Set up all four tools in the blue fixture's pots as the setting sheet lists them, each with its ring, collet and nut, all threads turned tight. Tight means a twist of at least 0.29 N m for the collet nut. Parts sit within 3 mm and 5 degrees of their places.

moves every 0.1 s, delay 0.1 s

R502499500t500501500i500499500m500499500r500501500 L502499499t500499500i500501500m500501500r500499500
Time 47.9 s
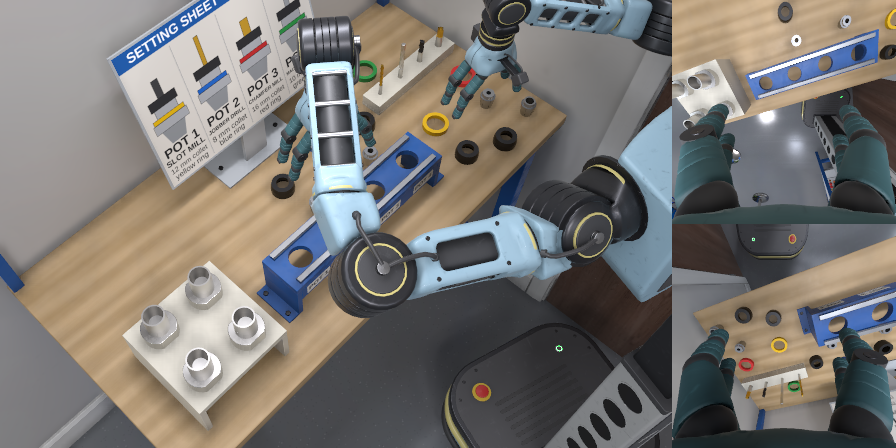C559 R566764476500600500412500452112t519434631i519566631m481566631r481434631e640728483 L496732420500600500588500548112t519566631i519434631m481434631r481566631e510701349

R501500505t500512500i500488500m500488500r500512500 L497503497t500488500i500512500m500512500r500488500
R499500512e500490503 L490509493
R497501522t500511500i500489500m500489500r500511500e500486504 L478518488t500489500i500511500m500511500r500489500
R495501530t500511499i500490499m500490499r500510499e498485503 L467528481t500489500i500511500m500511500r500489500
R495501531t500511500i500489500m500489500r500510500e497488501 L458535477t500489500i500511500m500511500r500489500
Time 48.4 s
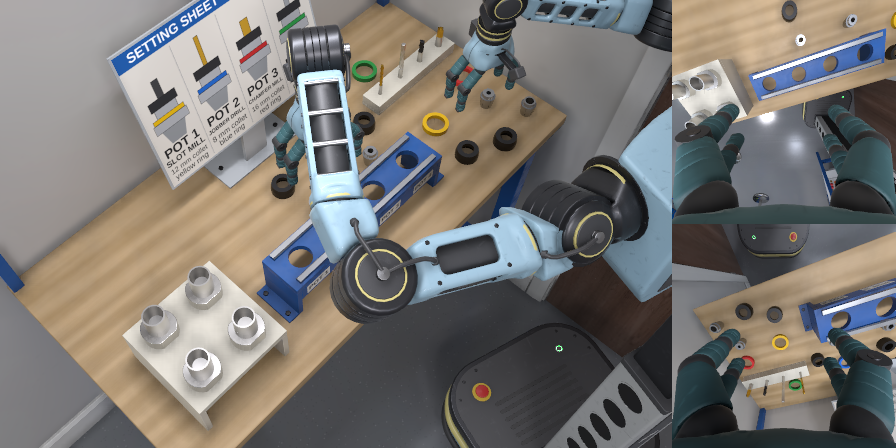C559 R565764480500600500412500452090t519447631i519553632m481553632r481447632e640726484 L491736418501600500588499548090t519553631i519446631m481446631r481554631e511703348

R496501526t500511500i500489500m500489500r500511500 L452540473t500489500i500511500m500511500r500489500
R498500518t500505500i500490500m500490500r500511500 L450542472t500489500i500511500m500511500r500489500
Rt500505500i500496500m500496500r500504500 L449542471t500489500i500511500m500511500r500489500
Ri500496500m500496500r500504500 L449542471t500489500i500511500m500511500r500489500
Rt500505500i500494500m500494500r500506500 L449542471t500495500i500511500m500511500r500489500
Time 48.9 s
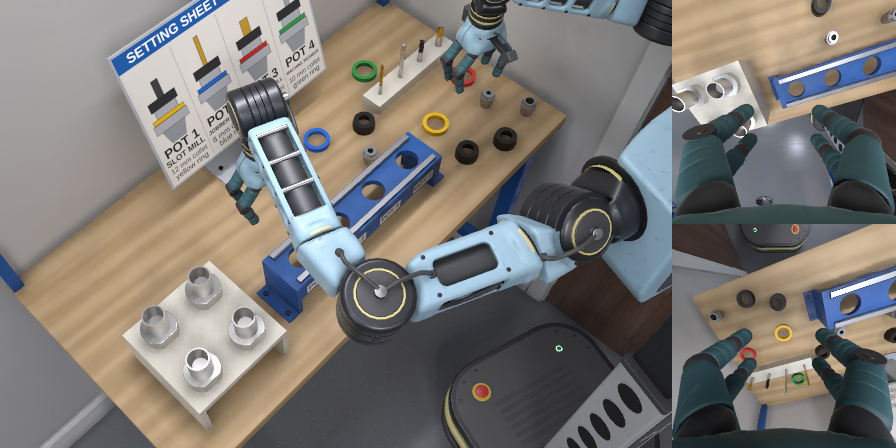C559 R563764489500600500412500452065t519460631i519541631m481541631r481459631e639723484 L471752408502600500588498548057t519535631i519462632m481462632r481538632e512709344

Rt500513498i500480497m500480497r500520497 L449542471t500495500i500505500m500505500r500495500
Rt500505499i500493499m500493499r500507499 L448542471i500505500m500505500r500495500
Rt500497500i500504500m500504500r500496500 L451539473t500491498i500511497m500511497r500489497
Re498498499 L455535475t500498499i500503499m500503499r500497499e491495524
L464527480500500503500t500501500
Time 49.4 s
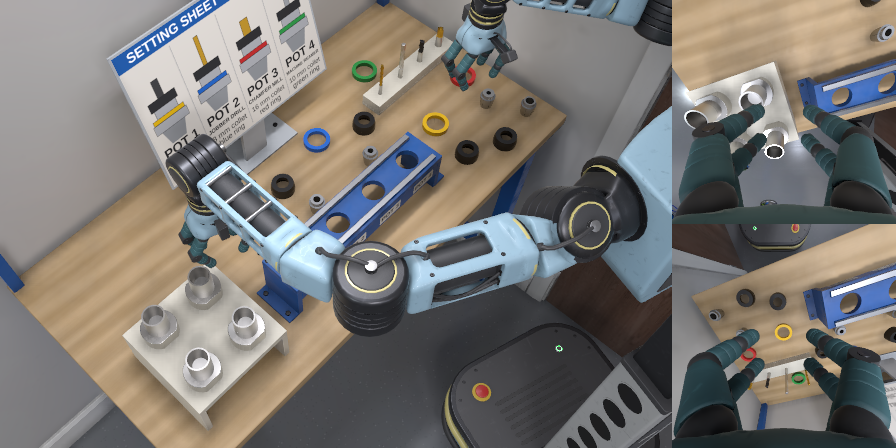C559 R563764489500600500412500452052t519465631i519533631m481533631r481467631e639723484 L451769397502600500588498548035t519526631i519474631m481474631r481526631e510708348

L475520486i500497501m500497501r500503501
L485512492
hold
L498502498
hold
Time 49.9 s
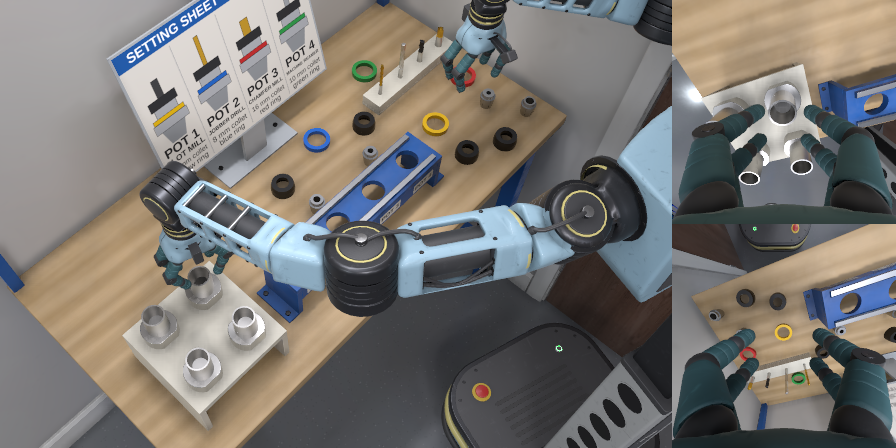C559 R563764489500600500412500452059t519463631i519538631m481538631r481462631e639722484 L442776392500600500588500548040t519528631i519472631m481472631r481528631e508707355

hold
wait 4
L503498499
R503499499 L504497499
hold
hold
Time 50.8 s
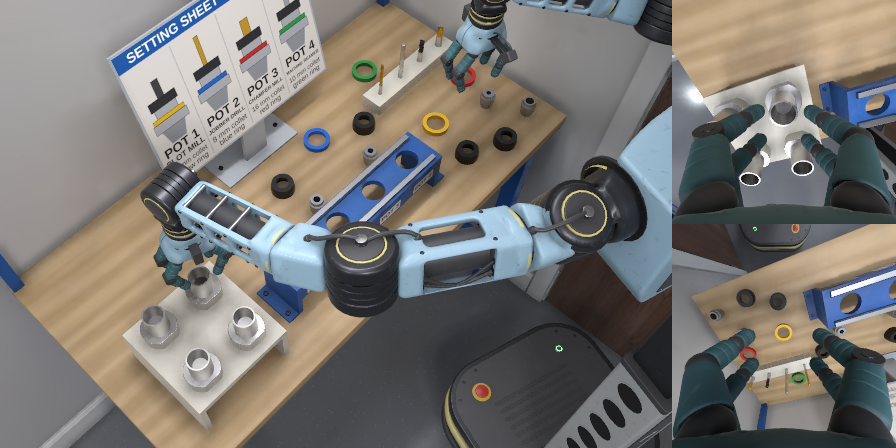C559 R563764489500600500412500452059t519463631i519538631m481538631r481462631e639722484 L442776392500600500588500548040t519528631i519472631m481472631r481528631e508707355

hold
hold
L502508499
L501518499
L501526499
L501529499
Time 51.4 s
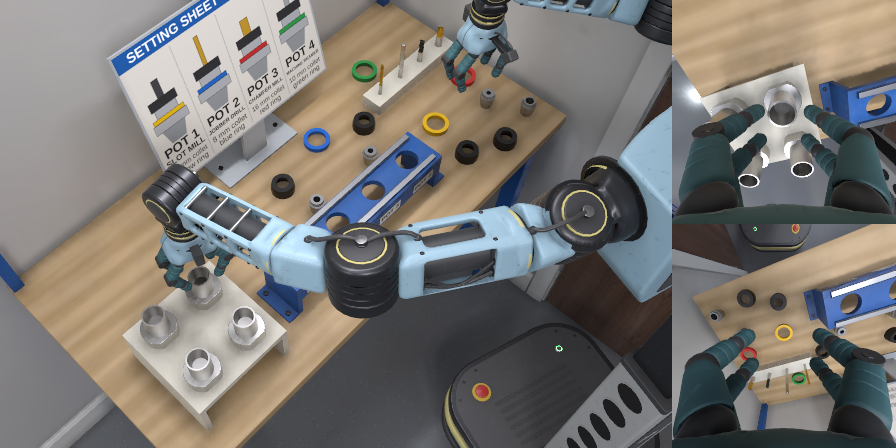C559 R563764489500600500412500452059t519463631i519538631m481538631r481462631e639723485 L442778392500600500588500548040t519528631i519472631m481472631r481528631e508708355

L502525500
L502519499
L502510500501500500500
L502504499
hold
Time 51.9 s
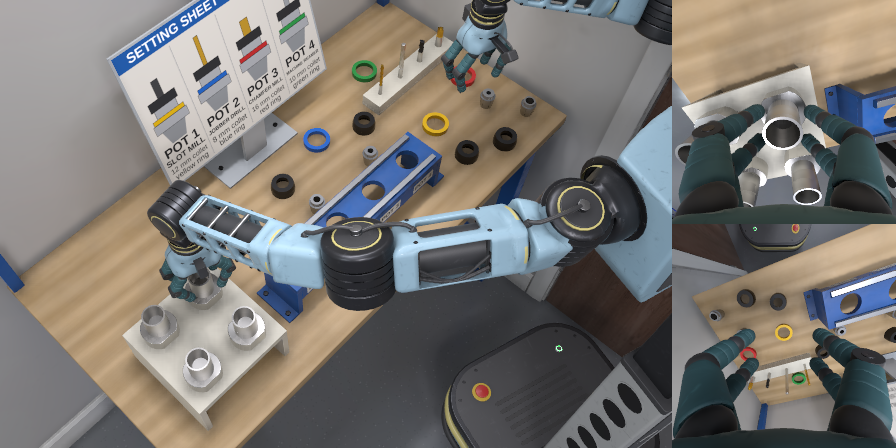C559 R563764489500600500412500452059t519463631i519538631m481538631r481462631e639723485 L442788392500600500588500548040t519528631i519472631m481472631r481528631e507710358

hold
hold
L503488500
L504476501
L507460506
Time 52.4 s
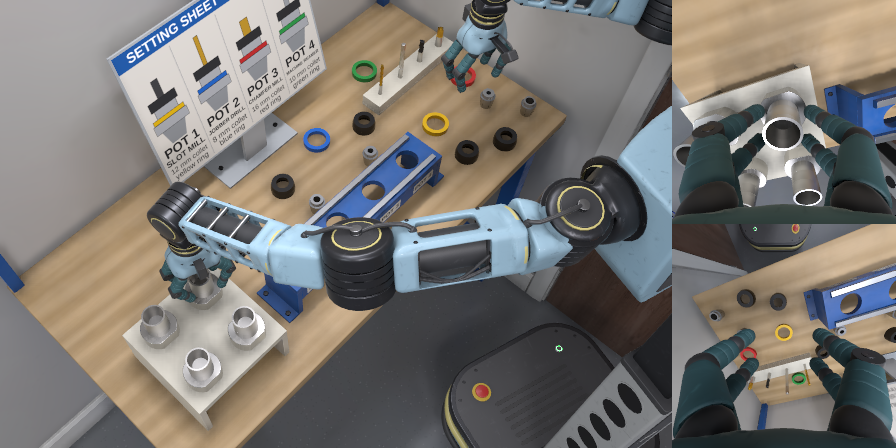C559 R563764489500600500412500452059t519463631i519538631m481538631r481462631e639723485 L442787392500600500588500548040t519528631i519472631m481472631r481528631e507710358

L513451512
L522454520
L533464527
L547475528
L559482525
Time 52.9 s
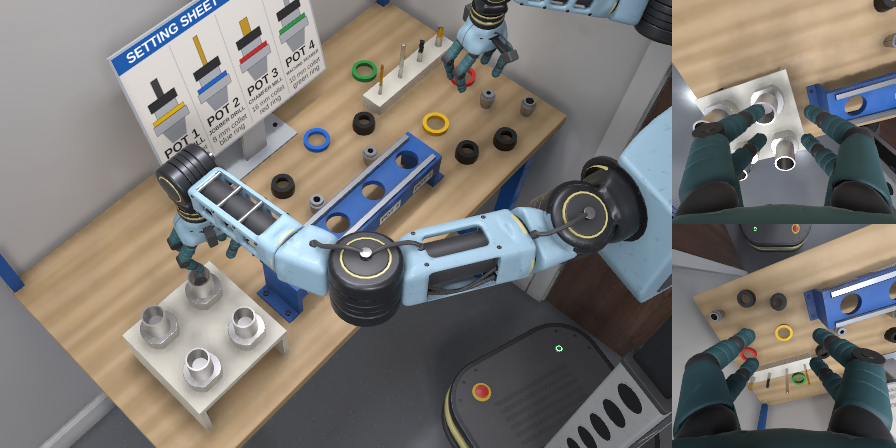C559 R563764489500600500412500452059t519463631i519538631m481538631r481462631e639723485 L449771399500600501588500548040t519528631i519472631m481472631r481528631e509708352

L569486519
L573487514
L571488510
L564490507
L550493504
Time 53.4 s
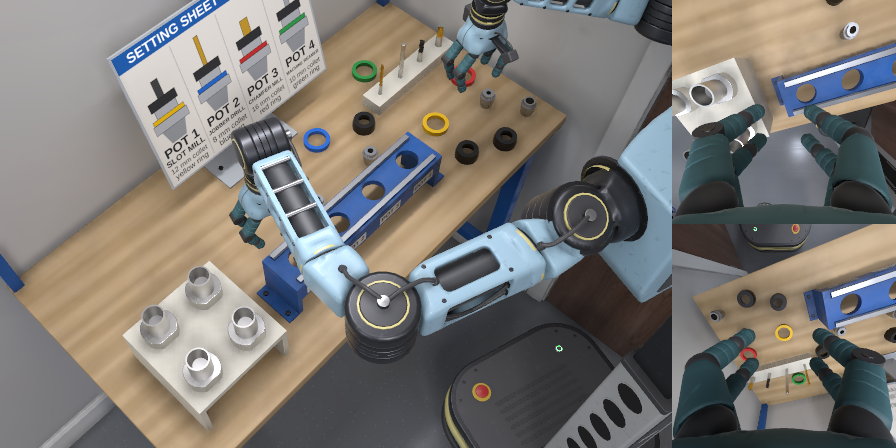C559 R563764489500600500412500452059t519463631i519538631m481538631r481462631e639722485 L475766406499600501588501548040t519528631i519472631m481472631r481528631e514712340

L537495502
L522497501
L512498500
hold
hold
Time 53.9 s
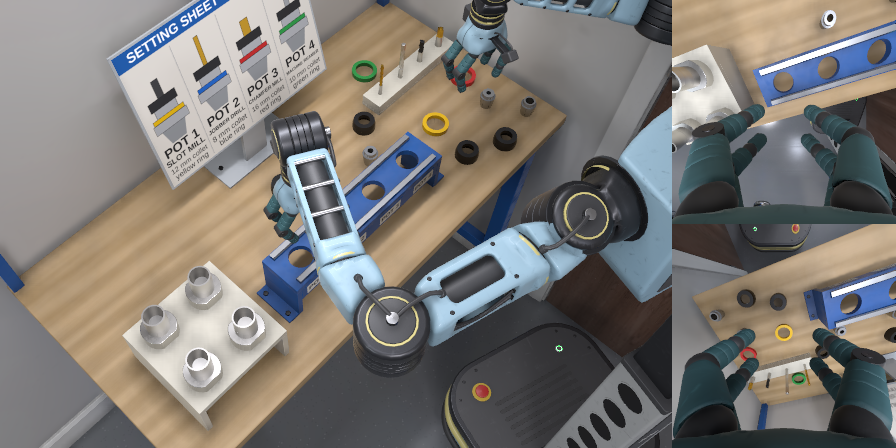C559 R563764489500600500412500452059t519463631i519538631m481538631r481462631e639722484 L486764407500600501588500548040t519528631i519472631m481472631r481528631e516713336

hold
hold
hold
hold
L501500500
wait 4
B503505503
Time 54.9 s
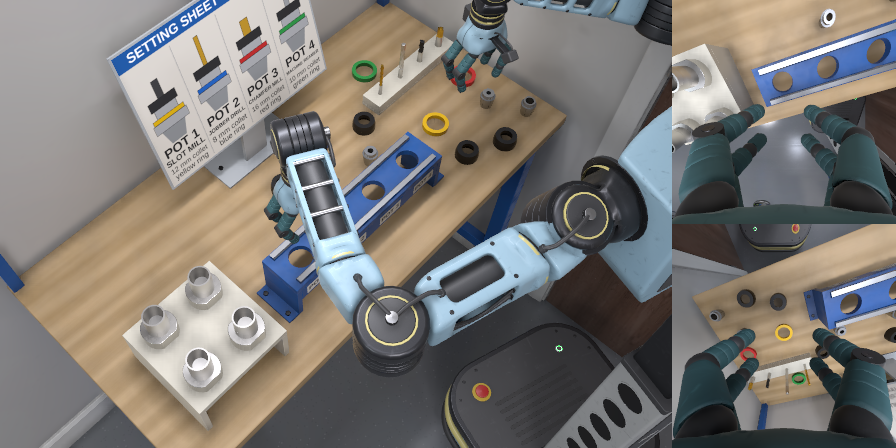C559 R563764489500600500412500452059t519463631i519538631m481538631r481462631e639722485 L486764407500600500588499548040t519528631i519472631m481472631r481528631e516713336

B508514507
B513525513
B518534518
L496502498 B523542522
B526549525
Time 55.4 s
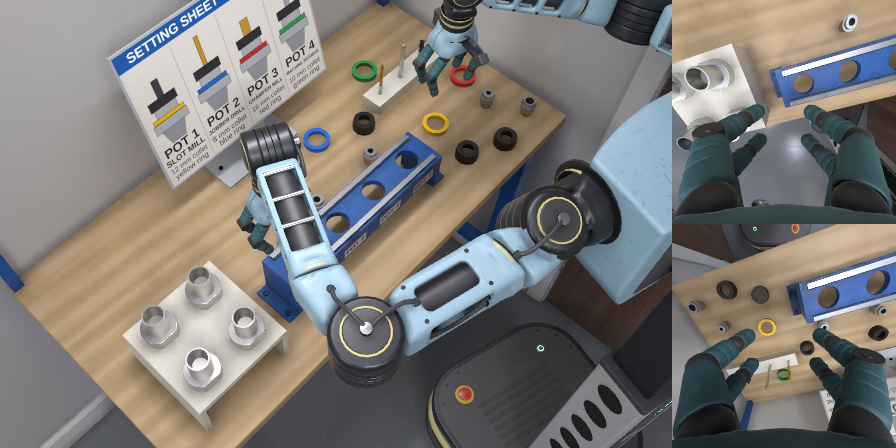C559 R546764486500600500415500448059t519463631i519538631m481538631r481462631e625722484 L473764401500600500585500552040t519528631i519472631m481472631r481528631e507713332

B528554528
B529557530
B530557530
B529556529
B527552527
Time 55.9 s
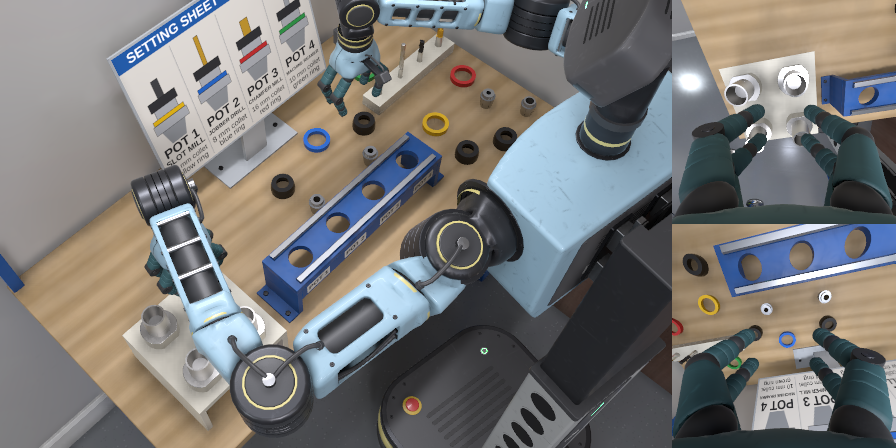C559 R503764474500600500420500439059t519463631i519538631m481538631r481462631e583722481 L438764382500600501580499561040t519528631i519472631m481472631r481528631e482713318

B525547525
B522540522
B517532517
B512523511
B506512506
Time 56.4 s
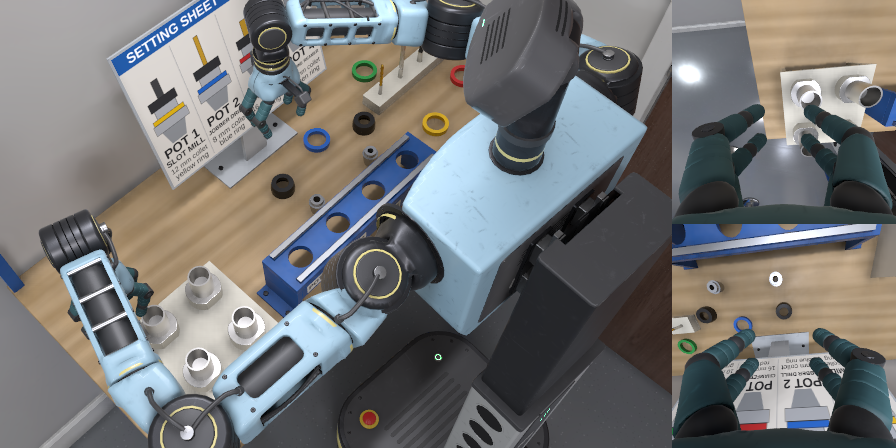C559 R471764462501600500426501433059t519463631i519538631m481538631r481462631e548723476 L415765365501600501574499567040t519528631i519472631m481472631r481528631e462713304

hold
hold
hold
hold
hold
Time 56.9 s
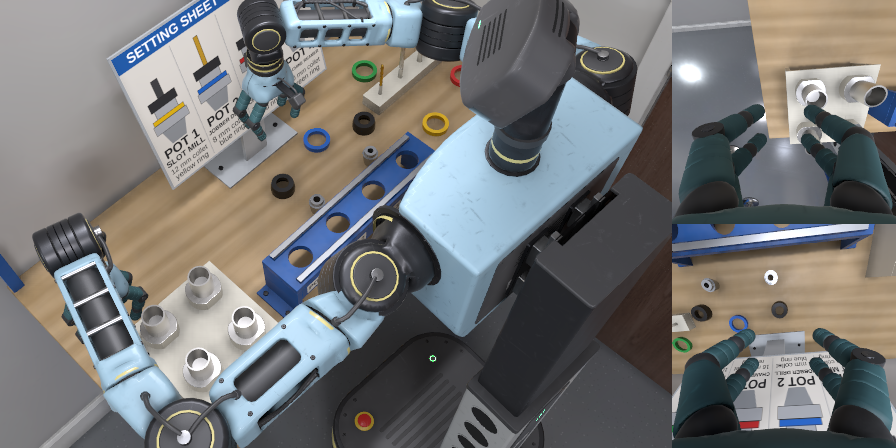C559 R470764462500600500426500433059t519463631i519538631m481538631r481462631e544723475 L414764364500600500574500567040t519528631i519472631m481472631r481528631e459713302

hold
hold
hold
R506507506500499501500 L510501508
R508516512500498501500 L518504517
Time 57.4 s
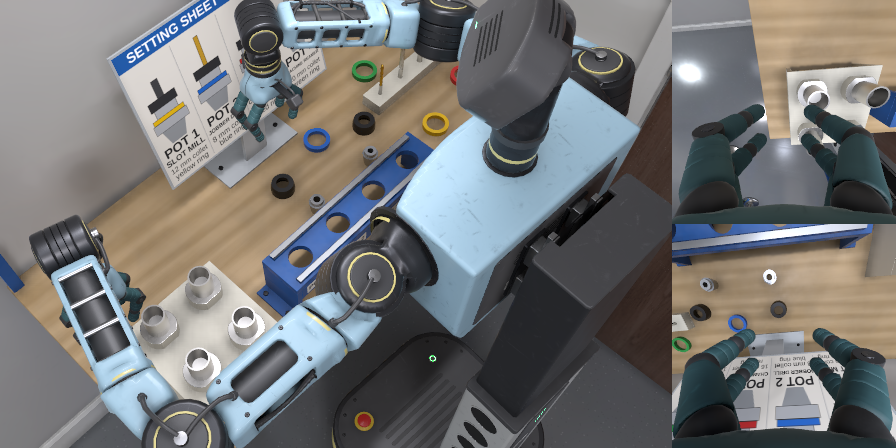C559 R469764462500600500426500433059t519463631i519538631m481538631r481462631e544722475 L414764364500600500574500567040t519528631i519472631m481472631r481528631e459713302

R514529522500496500500 L530508529
R519540530500495500500 L541511540
R523547536500494500500 L548513547
R524551538500493500500 L551515549500500500500
R525553539500493500500 L549516547
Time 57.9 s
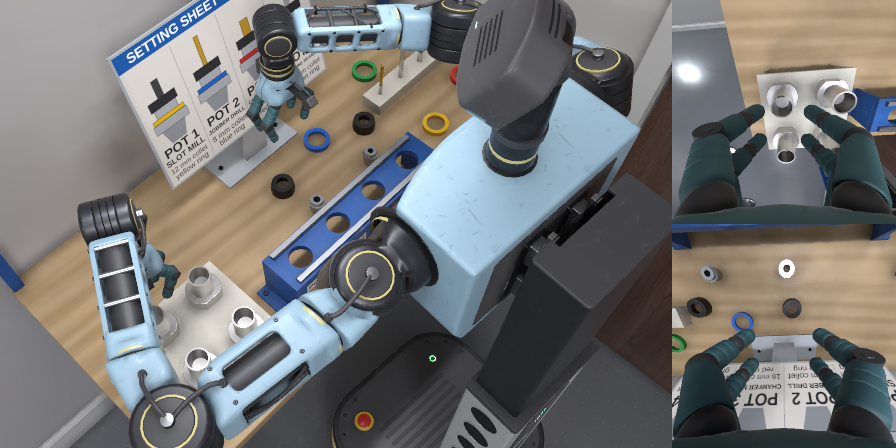C559 R475778472500600500430500428059t519463631i519538631m481538631r481462631e550728479 L426768377500600500574500567040t519528631i519472631m481472631r481528631e456711305

R525553539500492500500 L545517542
R525553540500493500500 L535516532
R524552539500493501500 L525514522
R523548536501493501500 L515509512
R521542532501494501500
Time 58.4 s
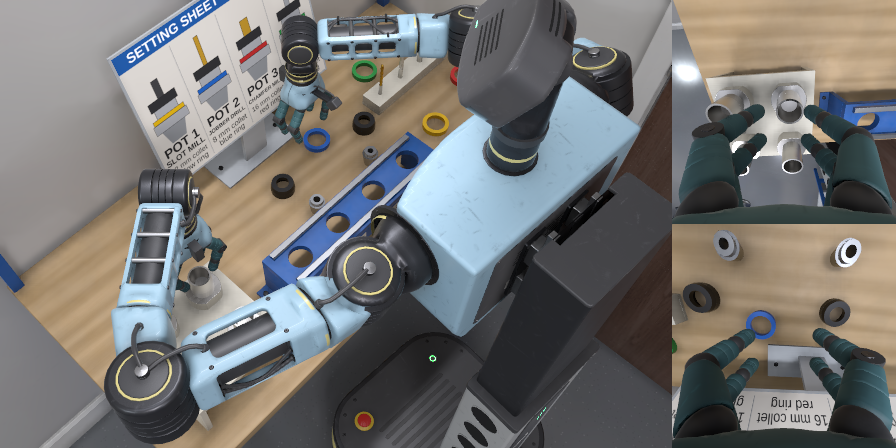C559 R484800488500600499438499422059t519462631i519538631m481538631r481462631e560736483 L441775391500600499574501567040t519528631i519472631m481472631r481528631e448708316

R516532525501496500500
R512522518501497500500 L502500500
R507513510
hold
hold
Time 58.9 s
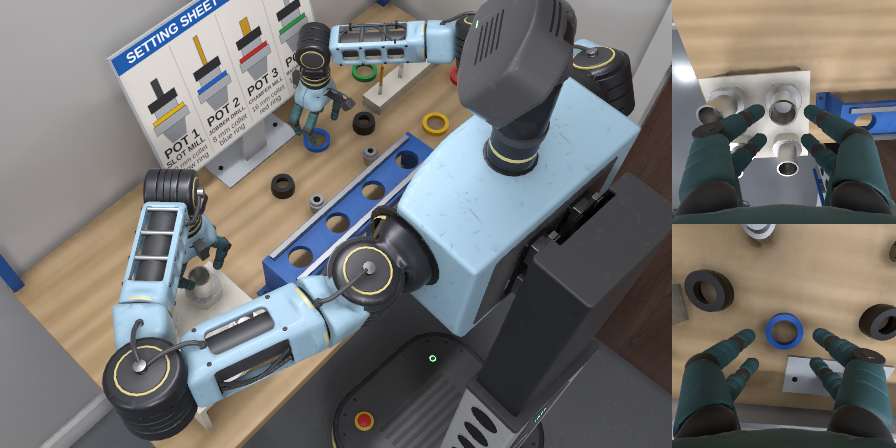C559 R489811496500600500442500418059t519462631i519538631m481538631r481462631e563740483 L442776392500600500574500567040t519528631i519472631m481472631r481528631e448708317

hold
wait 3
R501509499 L501509500
R501519498499500500500 L501519500
R501528498 L501528500
R501530499 L501530500e495501508
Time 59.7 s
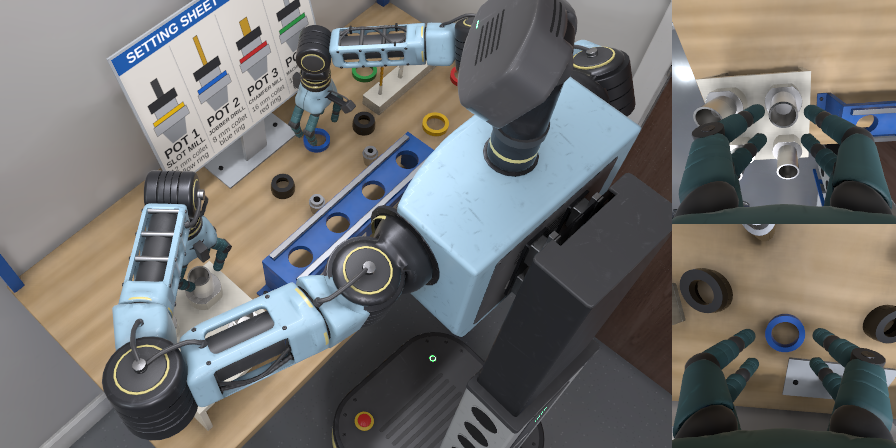C559 R489813496500600500442500418059t519462631i519538631m481538631r481462631e563741482 L442778392500600500574500567040t519528631i519472631m481472631r481528631e447709317

R501526499 L501526499e495501508
R501519500 L501520499e496500506
R502511500
hold
L501501500
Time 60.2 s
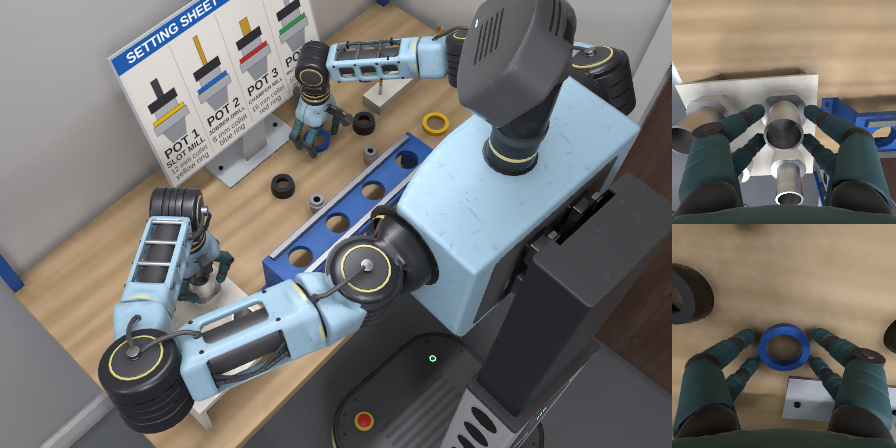C559 R489823496500600499442500418059t519462631i519538631m481538631r481462631e559744478 L441788392500600500574500567040t519528631i519472631m481472631r481528631e446709320

hold
hold
hold
Lt500488500i500512500m500512500r500488500
hold
L502499500500501501500t500488500i500512500m500512500r500488500
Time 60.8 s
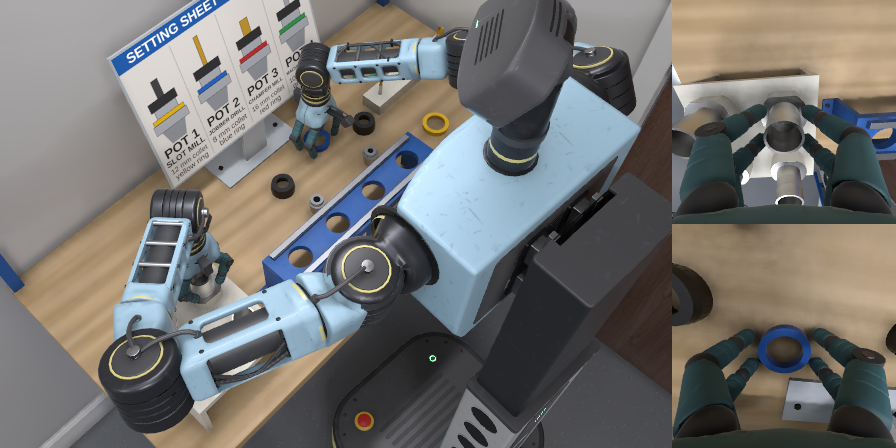C559 R489823496500600500442500418059t519462631i519538631m481538631r481462631e560744478 L441788392500600500574500567029t519522631i519477631m481477631r481523631e446709320

Lt500497499i500506498m500506498r500494498
Lt500487494i500521491m500520491r500481491
Rr500499500 L501499500500501500500t500480489i500532482m500531482r500470483
L501499500t500480490
L501498500500501500500t499478489i500534480m500532481r500469482
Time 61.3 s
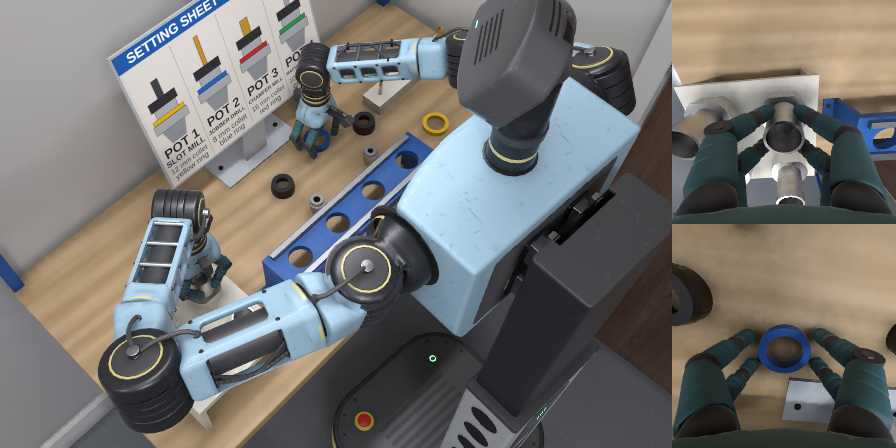C559 R489824496500600500442500418059t519462631i519538631m481538631r481462631e560744478 L441789392500600500575500566017t519516630i519483630m481485630r481515630e446709320

L501498500500501500500t499476488i500536477m500534478r500466479
Lt499474485i500540472m500537474r500463475
L501498500500501500500t499479489i500534479m500531481r500470482
Lt498479490i500533481m500528484r500471483
L501498500500501500500t498477488i500536476m500531480r500468479
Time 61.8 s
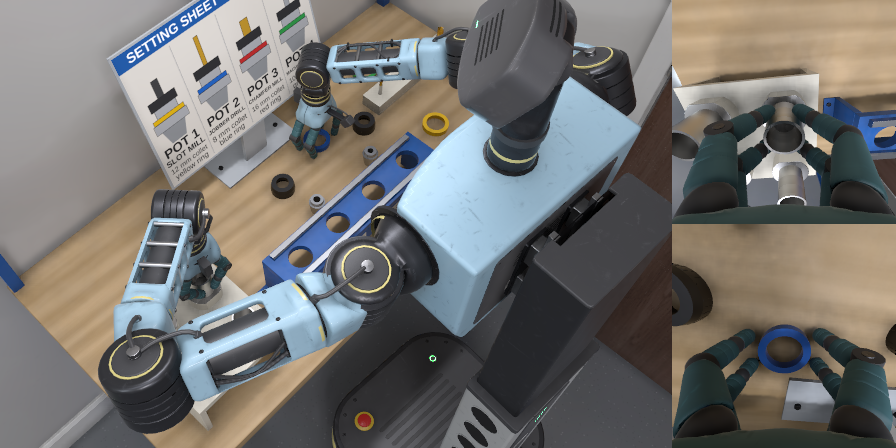C559 R489823496500600500442500418059t519462631i519538631m481538631r481462631e560744478 L441789392500600500576500565016t520516629i519484630m481487629r481514629e446709320

L501497500t498474486i500540473m500535477r500464476
L501490500500499500500
L501480500500497500500i500540472
L502464501
L503449501500498501500
L504434501
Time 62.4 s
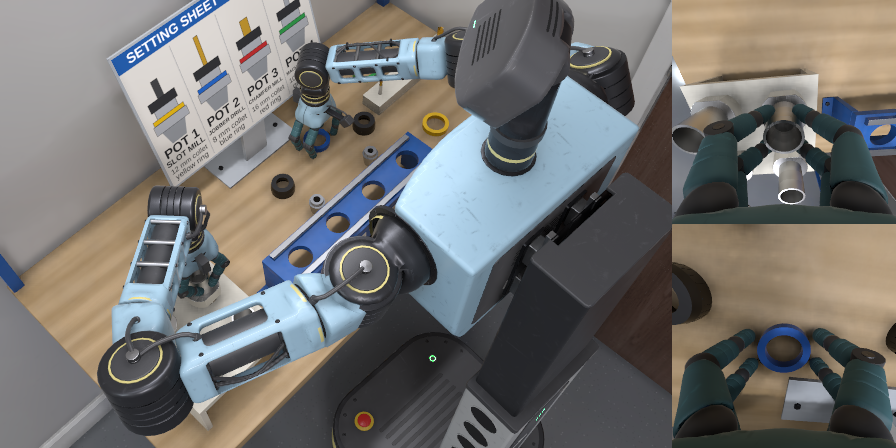C559 R489824496500600500442500418059t519462631i519538631m481538631r481462631e560744478 L441785392500600500575500567016t520516629i519483630m481488629r481513629e447709318

L504431501
R502500499 L509439504500500500500
L517453509
L530467518
Rr500501500 L543477526i501540471m501533477r501465476e487481530
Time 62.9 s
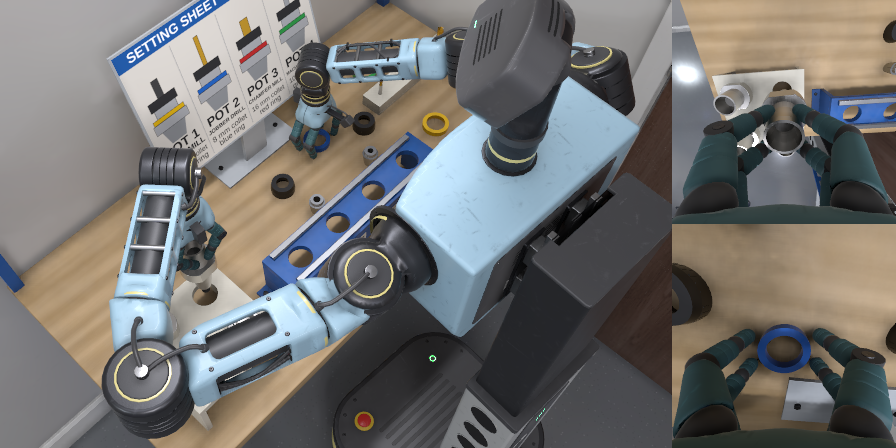C559 R489824496500600500442500418059t519462631i519538631m481538631r481461631e560744478 L443763393499600500574500567016t520516629i519483630m481488629r481513629e448706317

L553484533
L559488535
L561491537
Rr500502500 L562492537
L563493538i501540471m501533478r501465476e495477568
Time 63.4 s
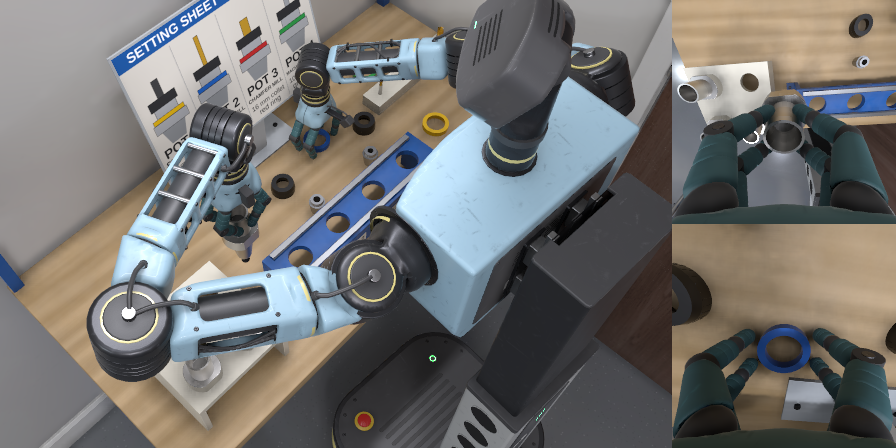C559 R489824496500600500442500418059t519463631i519538631m481538631r481461631e560744478 L462757406499600499574501567016t520516629i519483630m481488629r481513629e442698333

L564493538e500478570
L564494538i501540471m501533478r501465476e507480573
L563496537i501540471m501533478r501465476e512484571
L557498534i501540471m501533478r501465476e516489565
Rt500499500 L550500529i501540471m501533478r501465476e517493555
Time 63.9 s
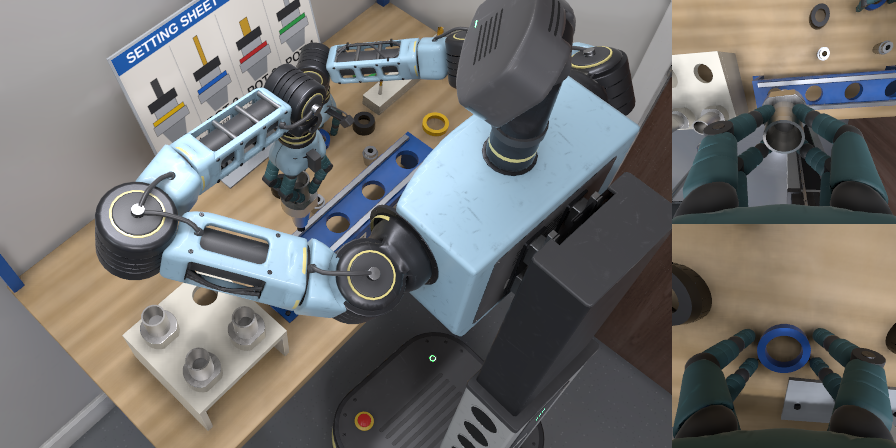C559 R489824496500600500442500418059t519463631i519538631m481538631r481462631e560744478 L486756421499600499574502567016t520516629i519483630m481488629r481513629e442690361

Rr500502500 L537502520i501540471m502533478r502465476e515496540
L524503513i501540471m502533478r502465476
L513501506i502540471m502533478r502465476
Rr500501501 Li502540471m502533478r502465477
Li502540470m502533478r502465476
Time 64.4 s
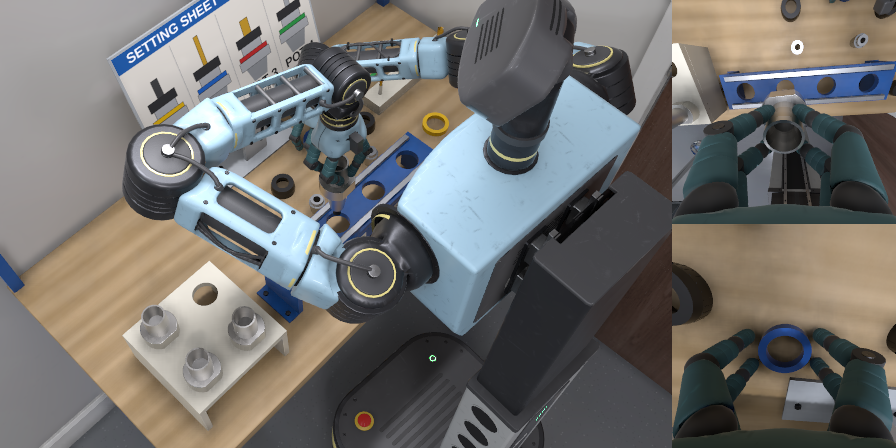C559 R489824496500600500442500418060t519462631i519538631m481538631r481462631e560744478 L500759430499600499574501567016t520516629i519483630m481488629r481513629e447688377

Li502540470m502533478r502465476
L501496500i502540470m502533478r502465476
Li502541470m502533478r502465476
Rr500501500 Li502541470m502533478r502465476
Lt497474486i502541470m502533478r502465476
Li502541470m502533478r502465476
Li502541470m502533478r502465476
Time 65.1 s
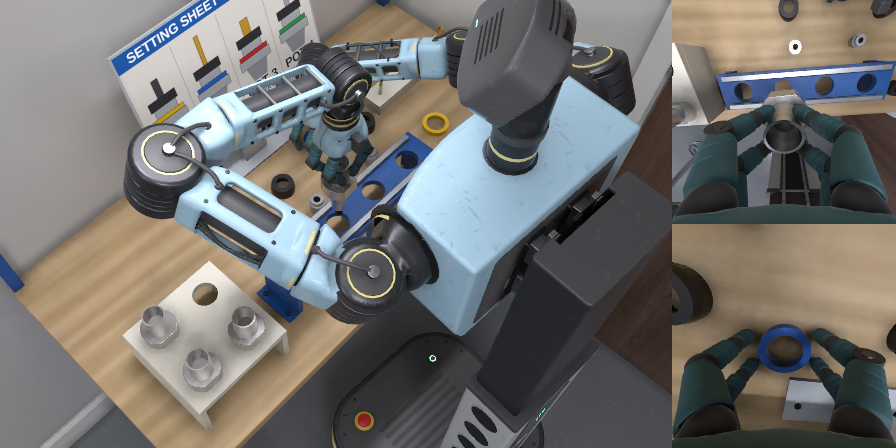C559 R489824496500600500442500418060t519462631i519538631m481538631r481462631e560744478 L501759430500600500574500567016t520516629i519483630m481488629r481513629e447689378

Li502541470m502533478r502466477
Lt498474486i502541470m502533478r502466477
L500496498i502541470m502533478r502466477
Li502541470m502533479r502466477
Li502541470m502533479r502466477
Li502541470m502533479r502466477
Li502541470m502533478r502466477
Li502541470m503533478r502466477
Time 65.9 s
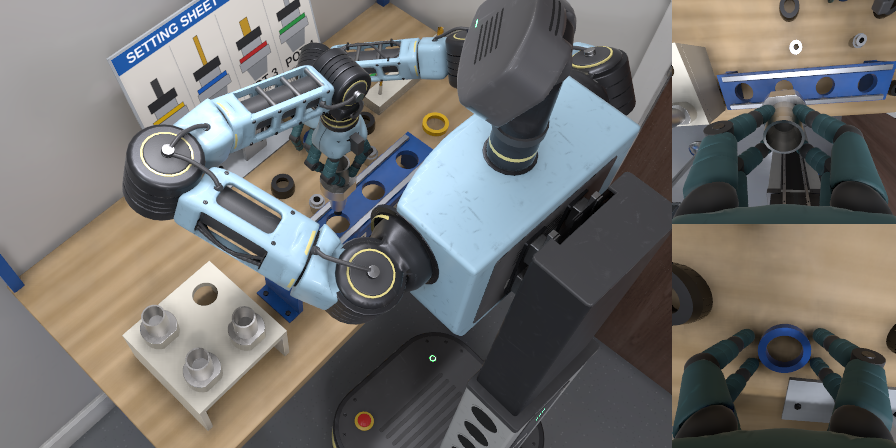C559 R489824496500600500442500418060t519462631i519538631m481538631r481462631e560744478 L500759430500600500574500567016t520516630i519483630m481487629r481513629e447689377

Li502541470m503533478r503466477
L501501500i502541470m503533478r503466477
L501510500i502541469m503533478r503466477
Rr500500499 L501523500i502541469m503533478r503466477
L501534500501500500500i502541469m503533478r503466477
L501541499i502541469m503533478r503466477
L501543498i502541469m503533478r503466477
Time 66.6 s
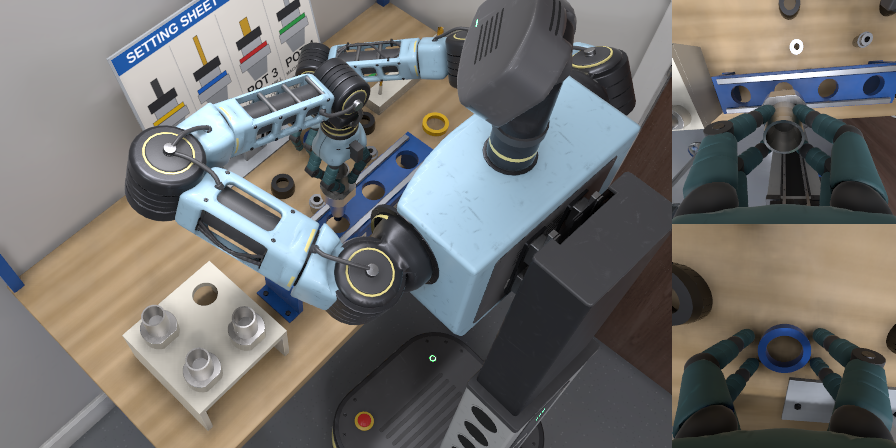C559 R489824496500600500443500418060t519462631i519538631m481538631r481462631e560744478 L500766430500600500574500567016t520516630i519483630m481487629r481513629e447692379

Rr500500501 L501540498t499474486i500540473m500535475r500464475
L502535498
L502529499e502514508
L502523498e502511506
L501516499e501507504
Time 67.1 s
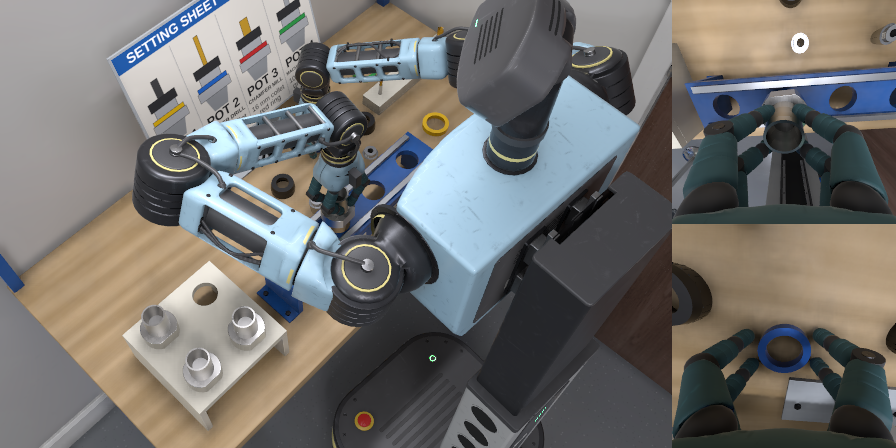C559 R489824496500600500442500418060t519462631i519538631m481538631r481462631e560744478 L500783430500600500574500567016t520516629i519483630m481488629r481513629e447700383

Rr500499500 L501510499e501504502
Re498498500 L500505500
hold
hold
hold
